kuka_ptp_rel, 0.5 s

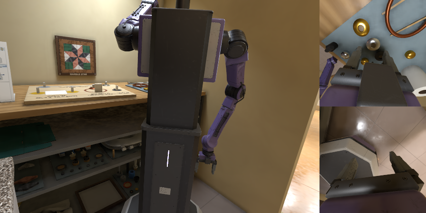R joints 40 23 40 65 -147 -26 118, 200 -240 421, 0 0 -100, 0 -100 0, 94. L joints 137 -13 2 92 24 -52 111, 540 166 931, 0 0 -100, 100 8 0, 64. Torso joints 757. Base. Camera -750 -1 1082, 96 8 -27, 10 -99 7

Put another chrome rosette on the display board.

R: PTP_REL {A1 0.04, A2 -0.05, A3 -0.06, A4 -0.02, A5 0.13, A6 0.02, A7 -0.06}
L: PTP_REL {A1 -5.84, A2 -0.23, A3 -0.96, A4 -1.80, A5 -0.76, A6 4.58, A7 -1.44}
